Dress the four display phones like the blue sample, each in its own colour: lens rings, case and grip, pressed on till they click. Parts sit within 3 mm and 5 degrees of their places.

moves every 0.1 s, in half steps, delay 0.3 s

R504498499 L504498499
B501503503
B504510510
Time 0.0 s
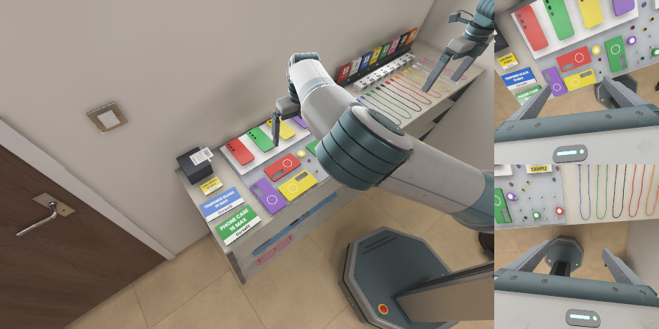C555 R670646434500600500592500538128e754583445 L531656386500600500593500538128e538569302

B509520520
B514530530
R489500497 L489504497 B517540539
B520549547
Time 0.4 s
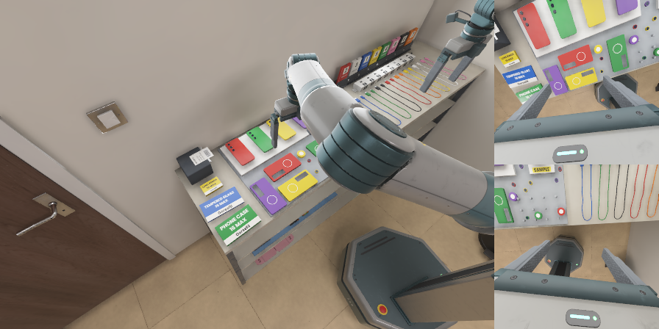C555 R664646434500600500591500541128e746583446 L526655381499600500591501540128e534569298

B523556554
B524560559
B525563563
B525565564
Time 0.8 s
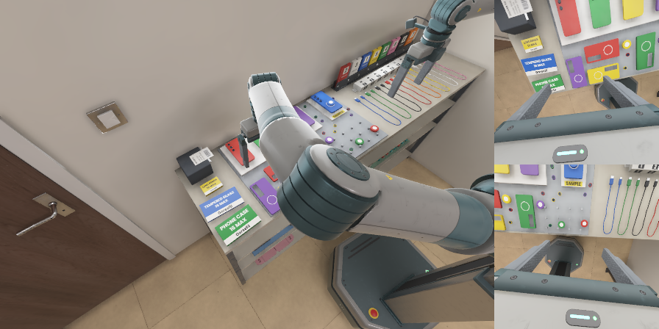C555 R625646429500600500585500552128e706583452 L495656359500600500585500552128e515569277

B526565564
B525563562
B523559559
B521553553
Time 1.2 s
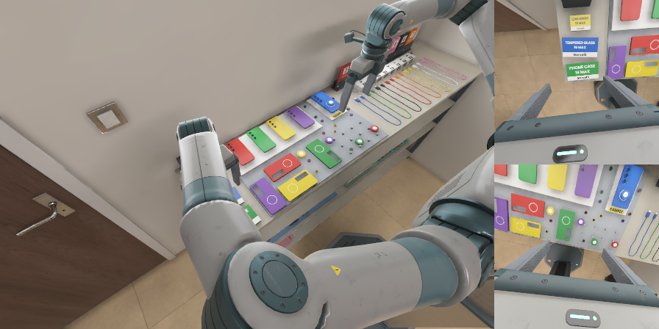C555 R581646415500600500576500565128e665583452 L464656325500600500576500565128e500569252

B519546546
B516538538
B512528529
B508518519
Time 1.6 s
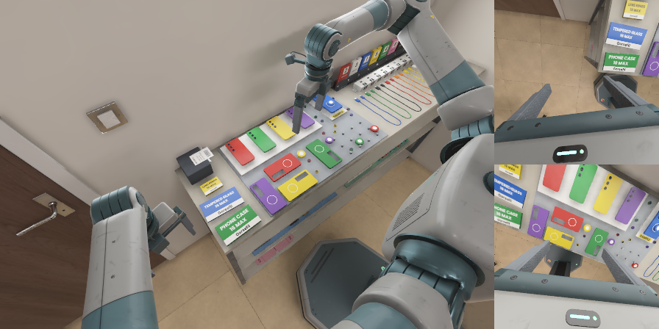C555 R539646394501600500564499577128e614583444 L438657286501600500564499577128e485569219

B504508508
hold
hold
hold
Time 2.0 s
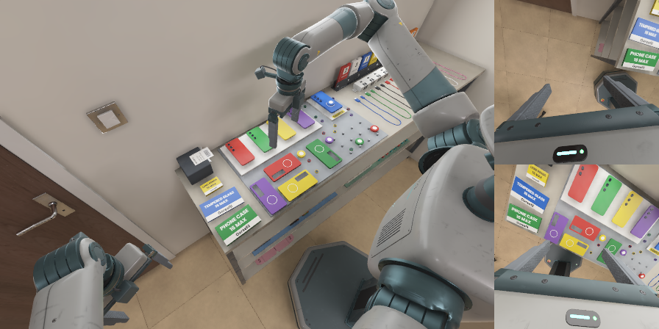C555 R521646382501600500558499581128e588583436 L429656267500600501558499581128e480569200

hold
hold
hold
hold
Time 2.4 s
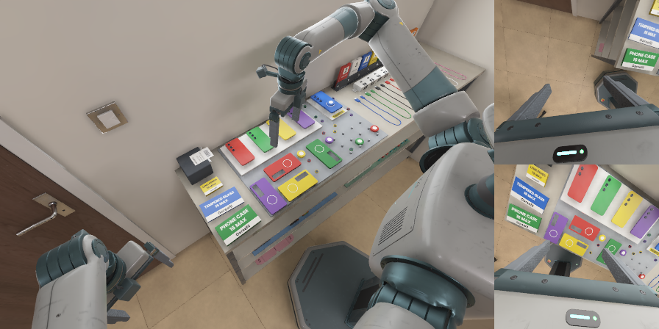C555 R522646383500600500558500581128e588583436 L430656268500600500558500581128e480569201

hold
hold
hold
hold
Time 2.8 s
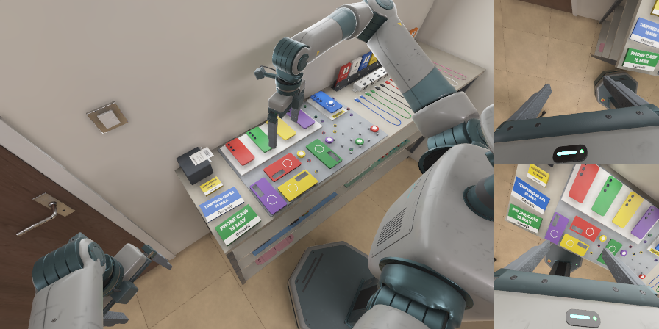C555 R521646383500600500558500581128e588583436 L429656267500600500558500581128e479569201

R504500501
R514510514500502500500
R527522532500504500480
R546542559500508500500
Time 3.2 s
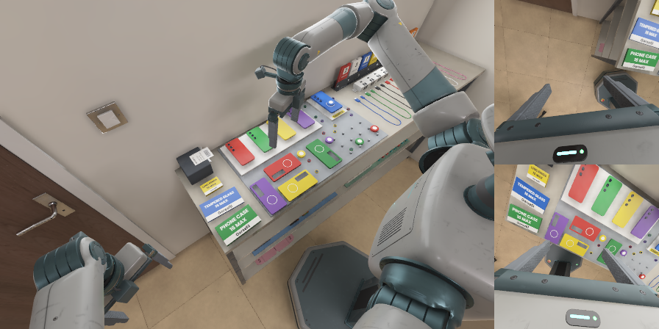C555 R521646383500600500558500581128e588583436 L429656267500600500558500581128e479569201

R562558579499510501474
R572570595499512501500
R578574600500512500480
R580576602500512500500
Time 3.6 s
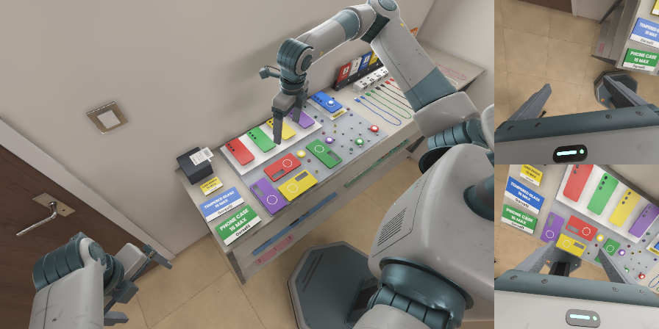C555 R525650388500600500560500580093e592586438 L429656267500600500558500581128e479569201

R580576602500512500479
R580576602500512500500
R580576602500512500481
R580576602501514499500
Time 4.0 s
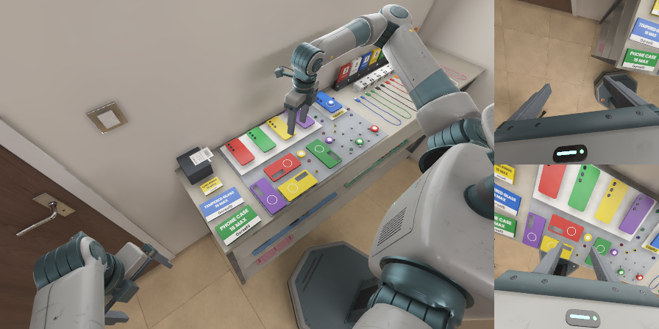C555 R539664406500600499566501575046e613599448 L429656267500600500558500581128e479569201

R580576602503514500500
R580578602503514500500
R578578600503512500500
R578578600500512500500
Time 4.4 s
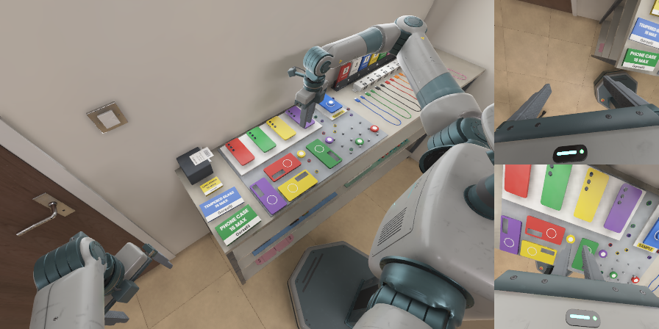C555 R551676422500600499571501570027e631609452 L429656268500600500558500581128e479569201

R578578600500512500500
R578578600500512500500
R578580600503512500500
R577580599503512500500
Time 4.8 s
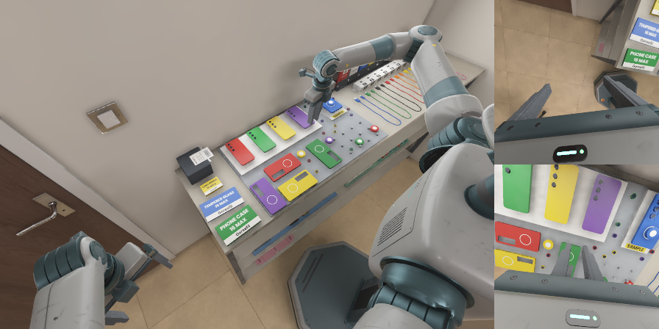C555 R563689438500600499576501565027e647617451 L429656268500600500558500581128e479569201

R574580593503512500500
R561568578501510499500
R546554556500508500500
R529532533
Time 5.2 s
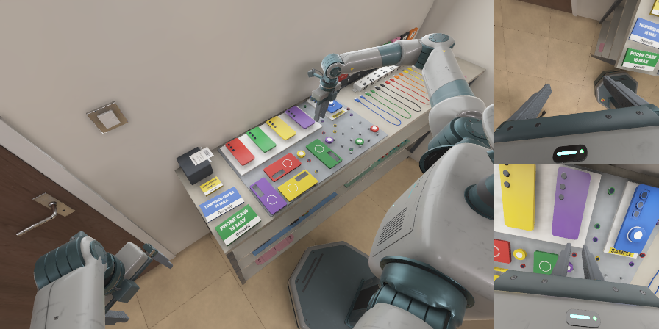C555 R573700453500600499580501561027e657621449 L429656268500600500558500581128e479569201

hold
hold
hold
hold
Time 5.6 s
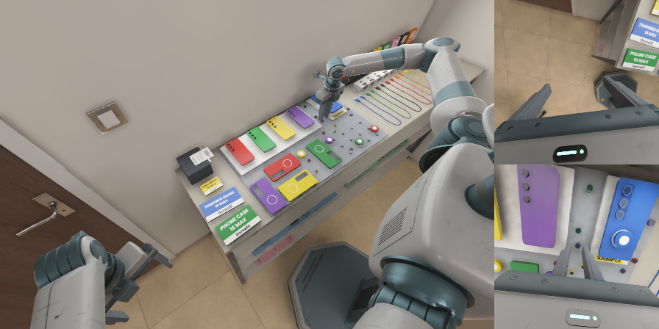C555 R581709462500600499582501557027e663624447 L429656268500600500558500581128e479569201

R500510497
R500522497503502500500
R500526497
R500522497
R501512499500500500500
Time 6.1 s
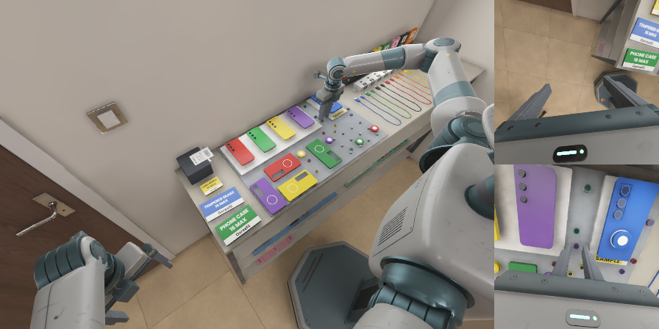C555 R581710462500600499582500557027e663625447 L429656268500600500558500581128e479569201

R501506499
hold
R500500497500500500480
hold
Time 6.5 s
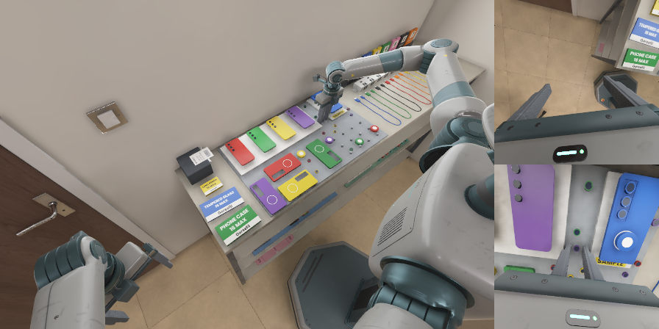C555 R581714462500600500583500556027e662625447 L429656268500600500558500581128e479569201

hold
R501498499
R501494499
R500480500
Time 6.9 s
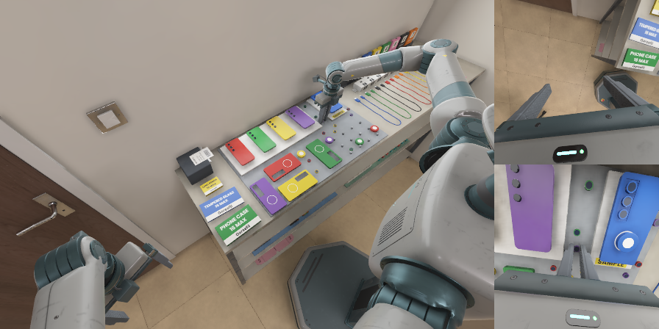C555 R581714462500600500583500556015e662625447 L429656268500600500558500581128e479569201

R493462502
R468444508
R435434515
R404438524e406480526
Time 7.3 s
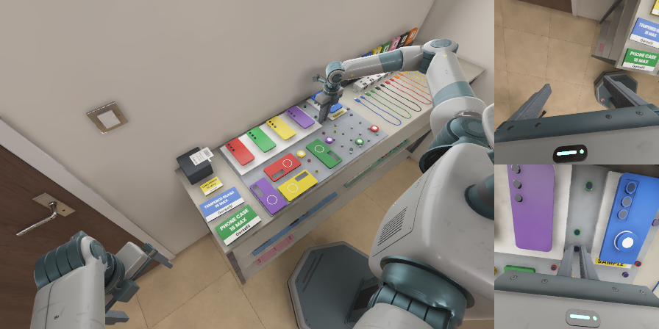C555 R580712462500600500583500556014e662625447 L429656268500600500558500581128e479569201

R386450529
R378464532
R375476532
R376488531
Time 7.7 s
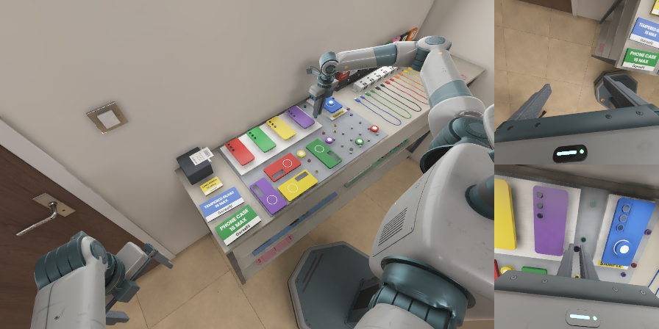C555 R568703465500600500583500556014e651622450 L429656268500600500558500581128e479569201

R382498530
R406510523
R435518515
R468516508
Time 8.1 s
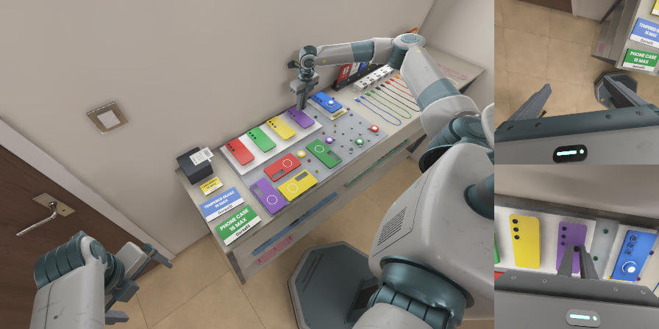C555 R548700471501600499583500556014e630622452 L429656268500600500558500581128e479569201

hold
R499502501
hold
hold
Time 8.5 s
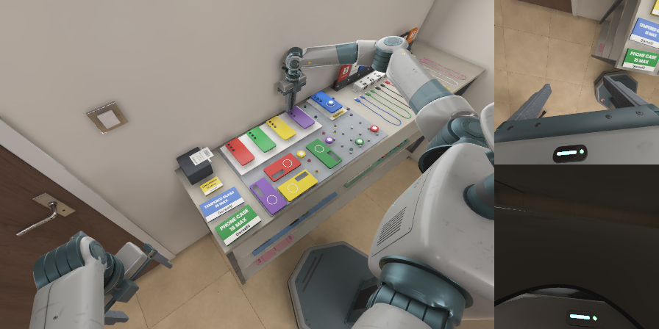C555 R539703473500600500583500556014e622623452 L429656268500600500558500581128e479569201

hold
hold
hold
R504496499
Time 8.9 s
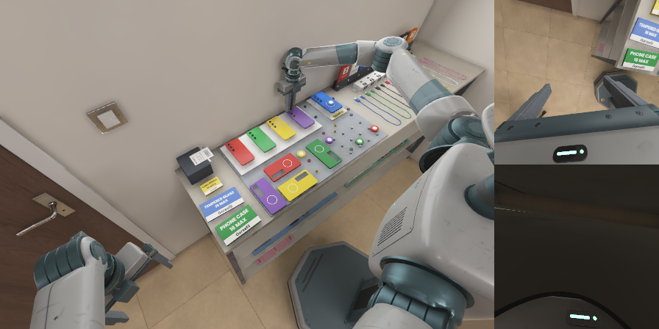C555 R539703473500600500583500556014e622624452 L429656268500600500558500581128e479569201

hold
R504496499
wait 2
R501504499
R501510499
R503516497
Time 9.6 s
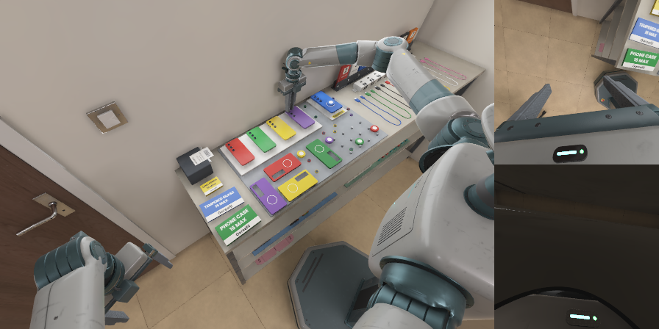C555 R540703473500600500583500556014e622623452 L429656268500600500558500581128e479569201

R501520499
R501524499
R501528499e490508499
R503528497
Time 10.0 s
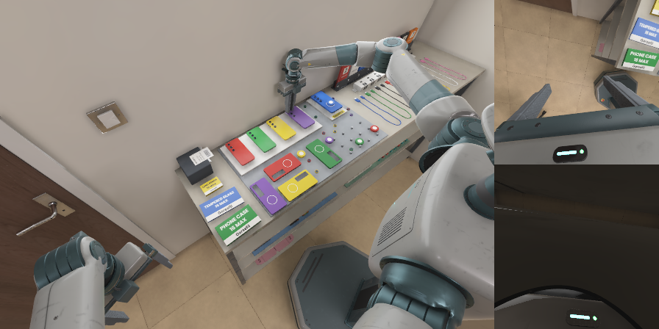C555 R540705473500600500583500556014e622624452 L429656268500600500558500581128e479569201

hold
R504512499
R504496499
R504492499
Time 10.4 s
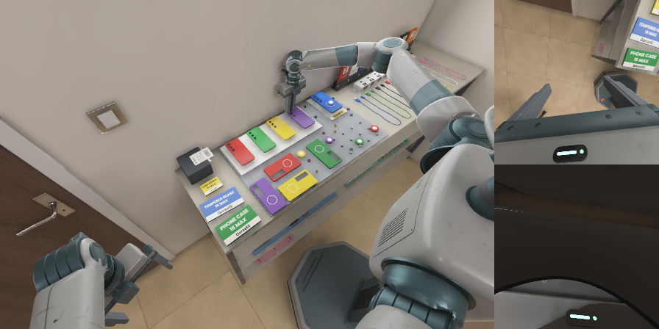C555 R539706473499600501583500556014e621624452 L429656267500600500558500581128e479569201

hold
hold
hold
hold
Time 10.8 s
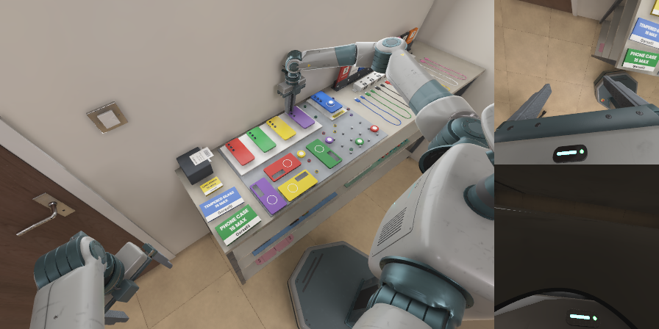C555 R539706473500600500583500556014e621624452 L429656268500600500558500581128e479569201

hold
R503494497500500500511
R503496497
hold
hold
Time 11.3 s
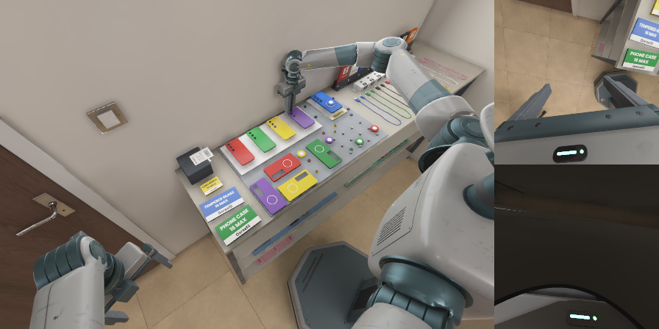C555 R539706473500600500583500556014e622624452 L429656268500600500558500581128e480569201

R503488500
R506468503500502500500
R520452508500512500500
R543448519500526500500
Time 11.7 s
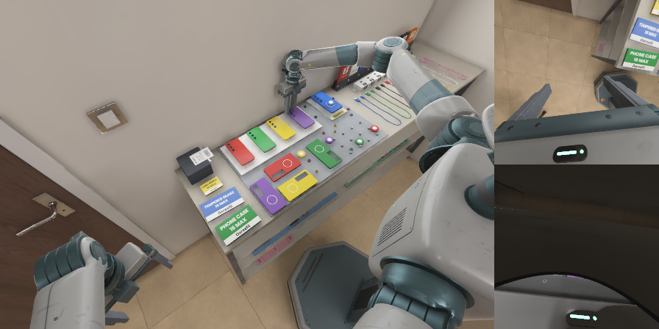C555 R540705472500600500583500556025e622624452 L429656267500600500558500581128e479569201

R563458527500538500500
R576468534500546500500
R578478534500548500500
R580486535500548500500
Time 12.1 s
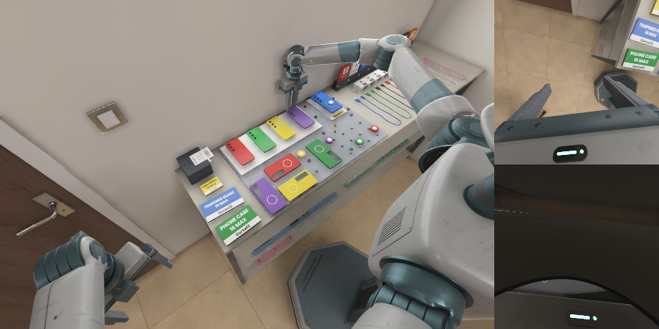C555 R542700474500600500585500552025e624622452 L429656268500600500558500581128e479569201

R578490537500548500500
R578492537500548500500
R578494537500548500500
R578496534500548500500
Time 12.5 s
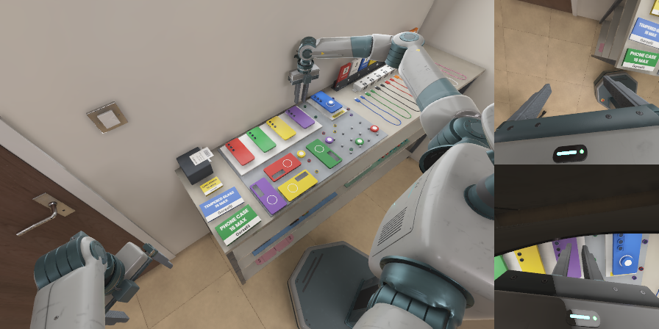C555 R554695479500600500596500529025e635620452 L429656268500600500558500581128e479569201

R578498534500550500500
R580500535500550500500
R578504537500550500500
R578506537500548500500
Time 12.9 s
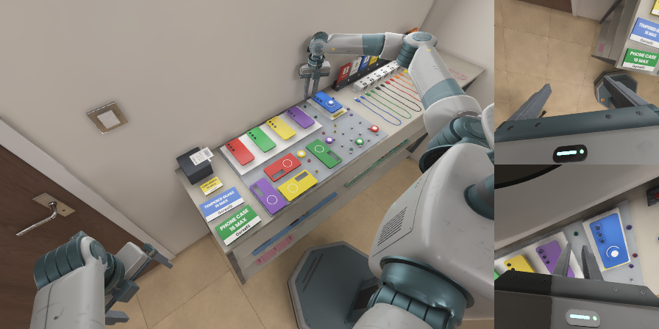C555 R566695485500600500600500502025e644621451 L429656268500600500558500581128e479569201

R578510537500548500500
R578512534500548500500
R578516534500548500500
R578520534500548500500
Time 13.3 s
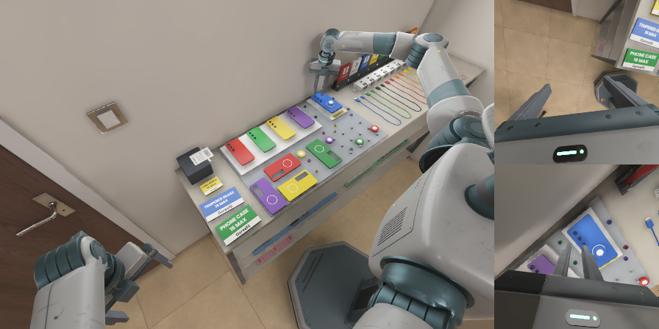C555 R580695492500600500596500472025e655622449 L429656268500600500558500581128e479569201

R577530535500548500500
R577542535500548500500
R566552530501542499500
R548554522503530500500
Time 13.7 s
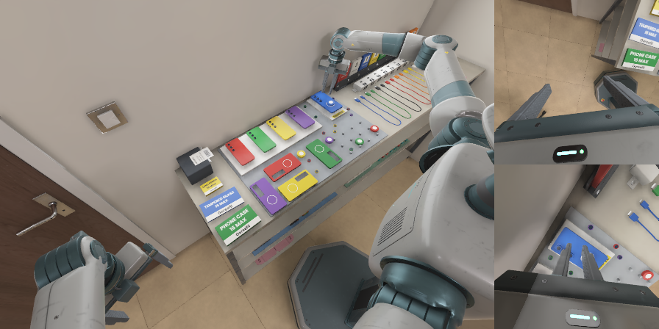C555 R592698498500600500585500447025e662623448 L429656268500600500558500581128e479569201

R528544511501518499500
hold
R506510500
hold
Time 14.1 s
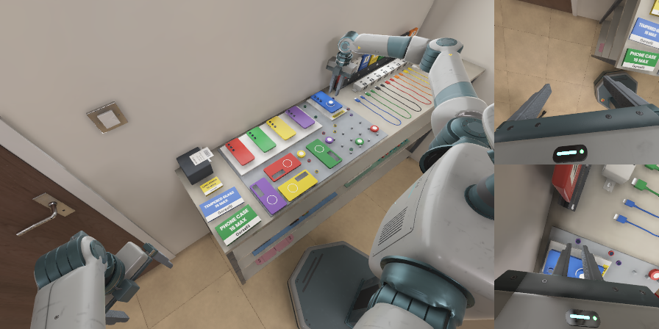C555 R602707503500600500572500430025e665625446 L429656268500600500558500581128e479569201

hold
hold
R499510496
R497520497
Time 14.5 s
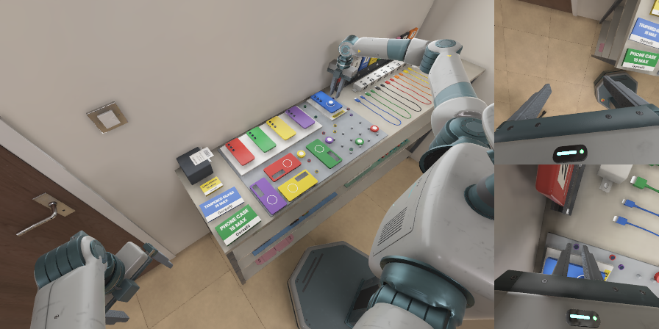C555 R603709503500600500570500429025e665625446 L429656268500600500558500581128e479569201

R496526496
R497522497
R500514497
hold
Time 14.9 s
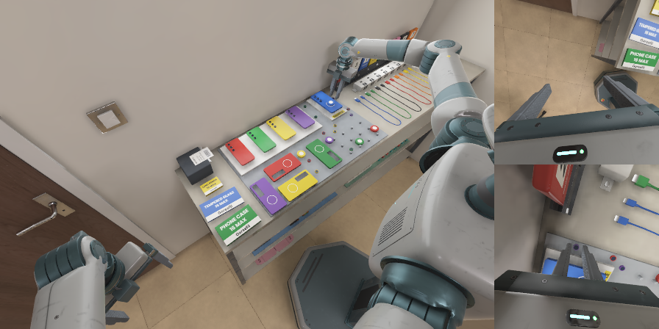C555 R603711503500600500570500429025e665626447 L429656268500600500558500581128e479569201

hold
R501498499501500501481
hold
hold
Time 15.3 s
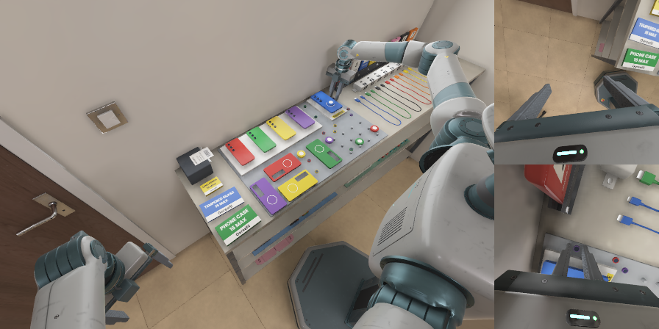C555 R603714503500600500570500429025e664627447 L429656268500600500558500581128e479569201

hold
R500494497
R500476497
R497452494500496500500
R480426486500486500500
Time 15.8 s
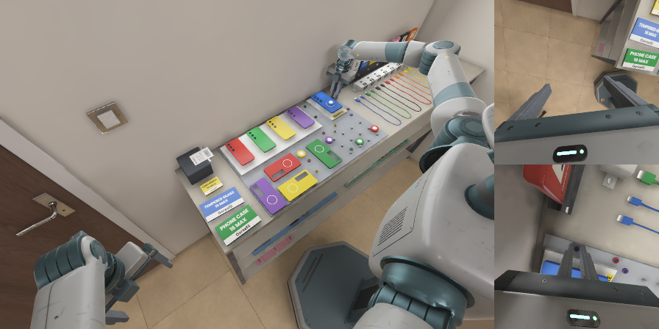C555 R603714503500600501570500429015e664627447 L429656268500600500558500581128e479569201

R461410474500472500500
R443418464500460500500
R431434459500454500500
R428454456499452499500
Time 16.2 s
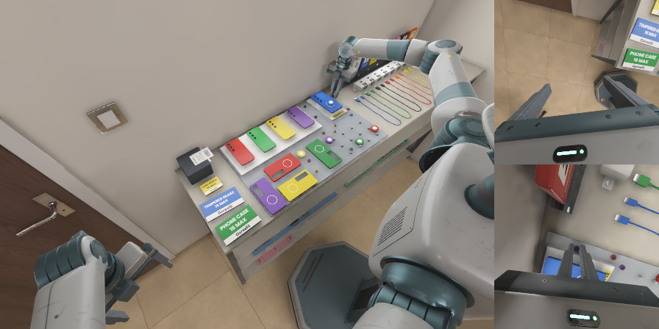C555 R602708503500600501571501430015e665625446 L429656268500600500558500581128e479569201

R427466455499452499500
R427476455500452500500e455490515
R427482455500450500500e455492515
R428486456500450500500e452492512
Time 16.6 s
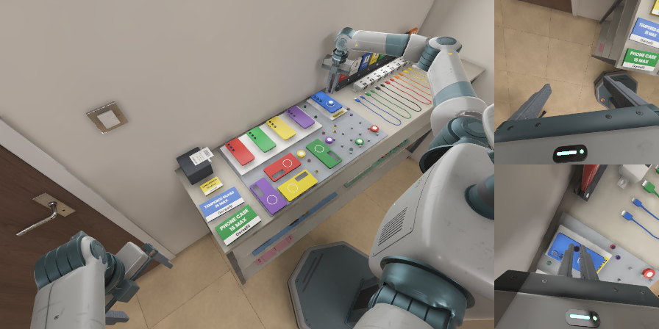C555 R592697497500600501586501448015e662623448 L429656268500600500558500581128e479569201

R427490455499450501500e449496512
R428494456499452501500e446498509
R428498456500452500500e445498508
R428500456500452500500
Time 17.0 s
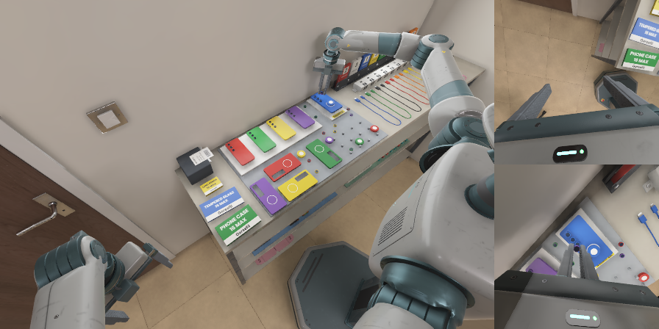C555 R579694489500600501597500477015e654622450 L429656268500600500558500581128e479569201

R427502455500450500500
R426504456500450500500
R428508456500450500500
R428512456501452501500
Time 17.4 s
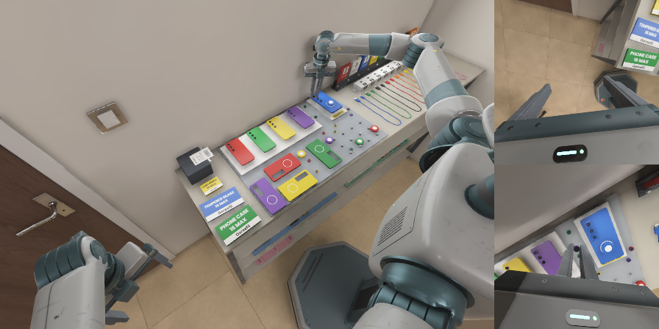C555 R567694482500600500600500504015e645621451 L429656268500600500558500581128e479569201

R428516456501452501500
R428522456501452501500
R431528459500454500500
R444532466500462500500
